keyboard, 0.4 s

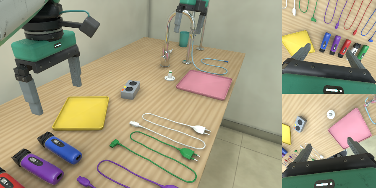R 193 194 832, -13 99 -11, 85 16 50, 110. L -172 219 365, 0 100 0, -37 0 -93, 110. Camera 439, 1 51 86, 100 -1 0

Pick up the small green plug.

R> d15 f23 w7 k9 e16 j2
